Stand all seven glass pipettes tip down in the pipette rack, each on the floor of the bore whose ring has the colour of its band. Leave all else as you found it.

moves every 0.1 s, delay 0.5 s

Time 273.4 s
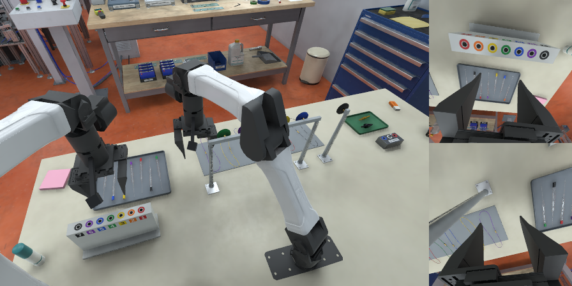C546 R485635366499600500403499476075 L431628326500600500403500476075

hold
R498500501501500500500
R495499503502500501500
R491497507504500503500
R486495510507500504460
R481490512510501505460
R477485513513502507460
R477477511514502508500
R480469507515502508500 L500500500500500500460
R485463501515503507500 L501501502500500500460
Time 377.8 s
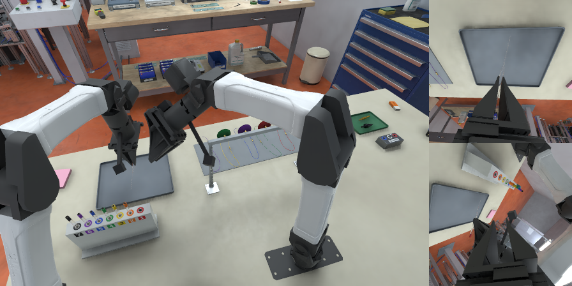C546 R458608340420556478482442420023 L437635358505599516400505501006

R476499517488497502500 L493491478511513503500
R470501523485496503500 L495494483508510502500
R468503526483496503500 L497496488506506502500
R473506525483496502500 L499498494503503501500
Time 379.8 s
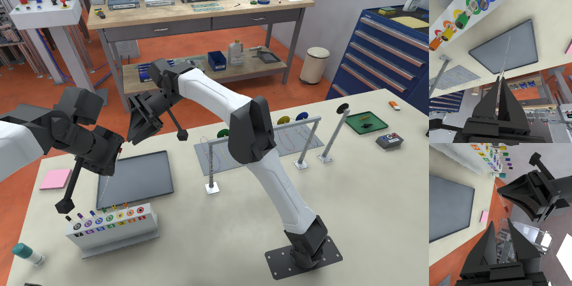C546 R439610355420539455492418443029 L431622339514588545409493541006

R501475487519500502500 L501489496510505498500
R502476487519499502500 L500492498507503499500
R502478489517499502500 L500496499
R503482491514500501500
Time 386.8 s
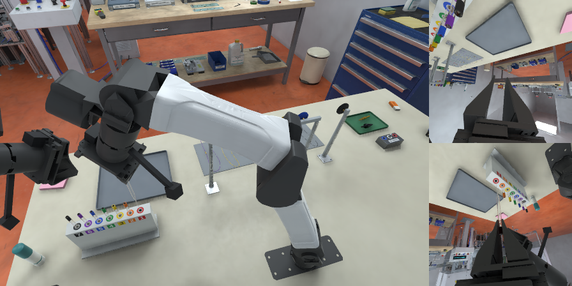C546 R449597319448582523467505406007 L415611334533569564414495550022

hold
hold
hold
R500504501500500500500
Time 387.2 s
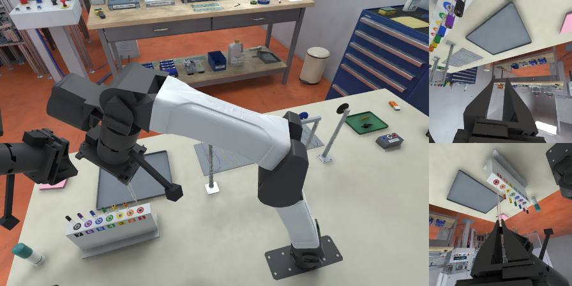C546 R449600319449583523467505406007 L415611334533569564414495550022

R499510501
R499518501
R499523502
R500526501
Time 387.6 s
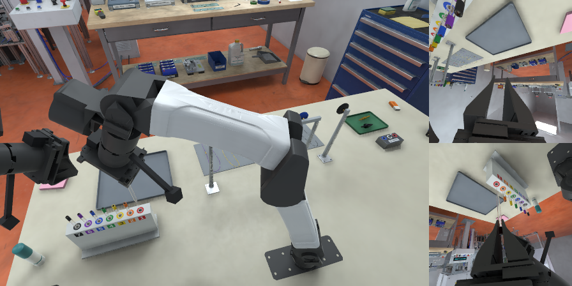C546 R449601319449583523467505406007 L415611334533569564414495550022

R500527501500500500500
R500529500
R499530500
R499528500500500499500
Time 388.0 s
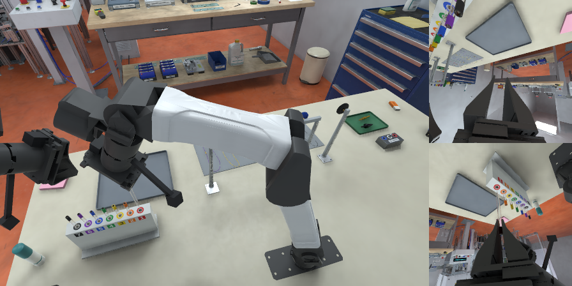C546 R449607320449583523467505406007 L415611334533569564414495550022

R499522501
R500514501
R500509501
hold
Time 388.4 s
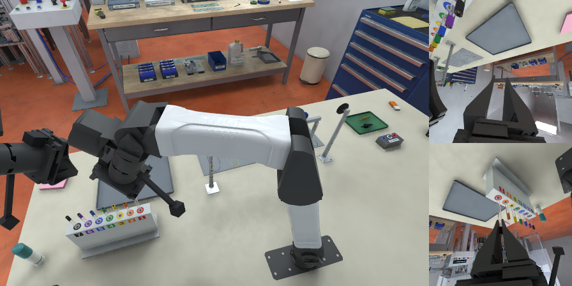C546 R448617320449583523466505406007 L415611334533569564414495550022

hold
hold
R501501501501500500509
hold
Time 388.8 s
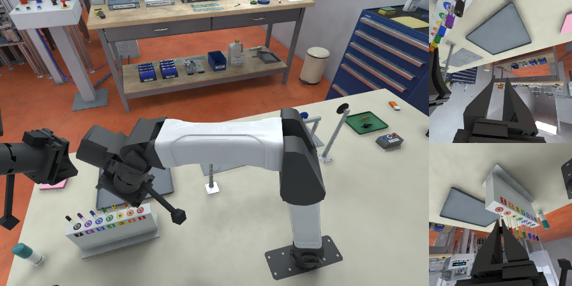C546 R448624320450584522467505406007 L415611334533569564414495550022

hold
hold
R501497501
R502493500
R505485498
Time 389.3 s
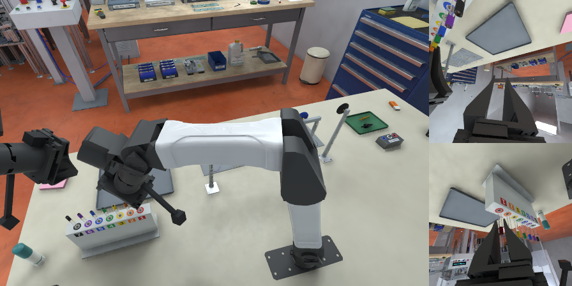C546 R448624320450583523467505406016 L415611334533569564414495550022

R509477497
R517471495500500500515
R528469494
R538471493
R542477493
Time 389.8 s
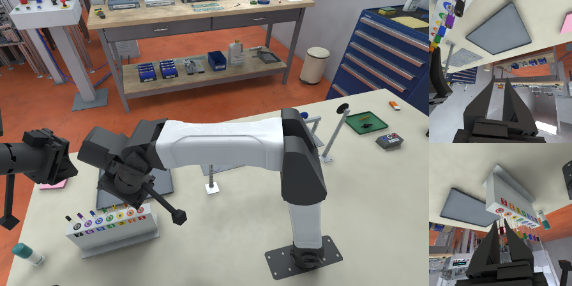C546 R448623319449583523467505406016 L415611334533569564414495550022

R539484494
R530489496
R519494498
R510497499
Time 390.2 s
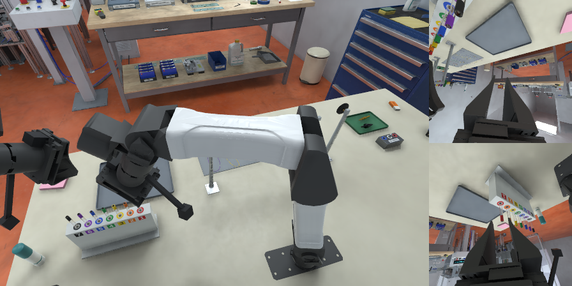C546 R456612318449583522467505406031 L415611334533569564414495550022

hold
hold
hold
hold
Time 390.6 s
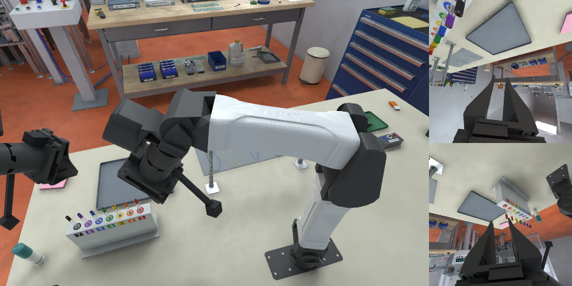C546 R469606315449583522467505406031 L415611334533569564414495550022

hold
hold
hold
hold
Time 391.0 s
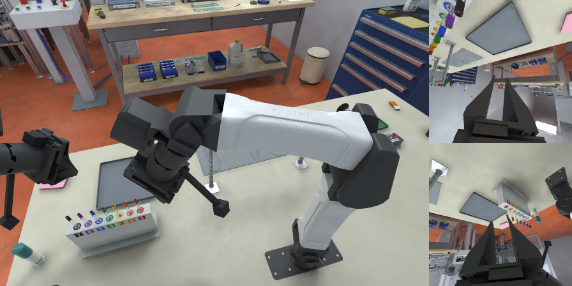C546 R470606315449583522467505406031 L415611334533569564414495550022

hold
hold
hold
hold
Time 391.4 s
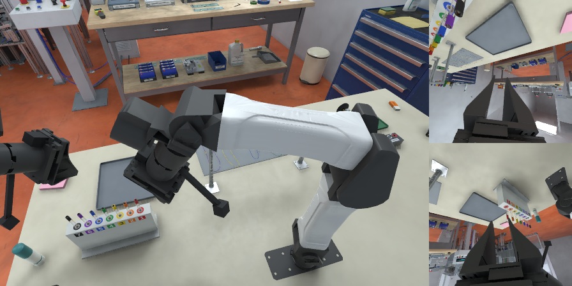C546 R470606315449583522467505406031 L415611334533569564414495550022

hold
hold
hold
hold
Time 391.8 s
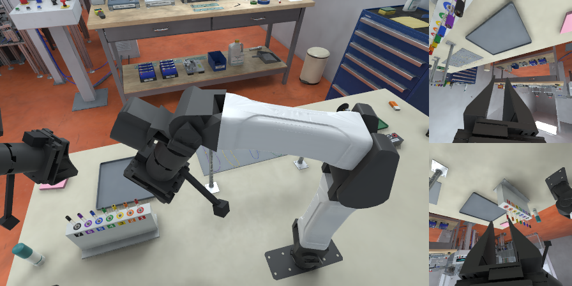C546 R470606315449583522467505406031 L415611334533569564414495550022

done
